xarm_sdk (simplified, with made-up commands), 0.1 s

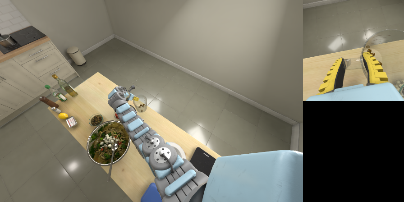R 537 -518 142, -24 -45 -86, -95 30 10, 49. Base. Camera 240 -64 969, 15 -49 -86, -96 -29 0
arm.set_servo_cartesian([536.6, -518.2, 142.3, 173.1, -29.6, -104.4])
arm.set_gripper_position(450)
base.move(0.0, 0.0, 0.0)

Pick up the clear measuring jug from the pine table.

arm.set_servo_cartesian([537.2, -519.1, 154.2, 172.4, -29.8, -104.1])
arm.set_gripper_position(359)
base.move(0.1, 0.1, 0.0)
